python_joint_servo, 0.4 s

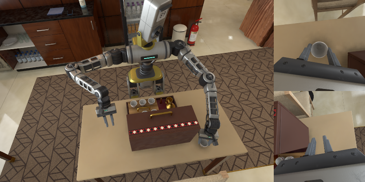R joints 96 75 -93 117 -106 69 41, 474 -314 259, 48 4 -87, 9 -100 0, 24. L joints 71 28 -89 43 -95 62 -5, 610 278 40, 16 -6 -98, -34 -94 0, 52. Torso joints 449. Base. Camera 950 -186 1105, -64 6 -77, 16 99 -5
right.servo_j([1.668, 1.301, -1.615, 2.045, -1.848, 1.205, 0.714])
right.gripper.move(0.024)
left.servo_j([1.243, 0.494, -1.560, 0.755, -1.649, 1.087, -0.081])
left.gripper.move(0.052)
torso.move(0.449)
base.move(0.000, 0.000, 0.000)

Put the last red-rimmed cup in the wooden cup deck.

right.servo_j([1.668, 1.302, -1.615, 2.047, -1.848, 1.205, 0.715])
left.servo_j([1.291, 0.582, -1.568, 0.926, -1.667, 1.136, -0.007])
left.gripper.move(0.042)
